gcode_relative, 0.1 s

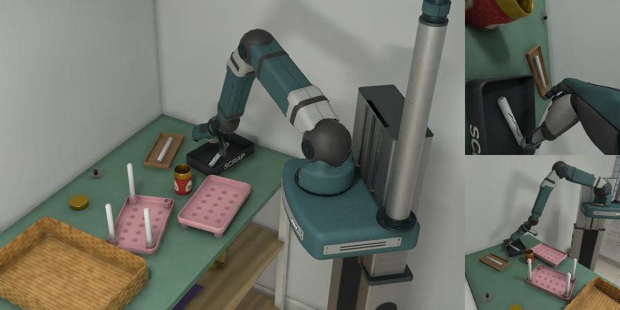R 254 -621 76, -34 -53 -78, 86 -50 -3, 59, tips 15 -4 125, 15 96 126, 6 43 74. Base. Camera 495 1220 1289, -14 -81 -56, -99 17 0

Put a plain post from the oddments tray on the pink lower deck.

G91 G1 X20.2 Y-10.3 Z1.3 A-0.4 B0.4 C1.8 S43.9
M100 (thumb) 0.1 2.8 -0.4
M100 (index) -0.5 -2.1 0.3
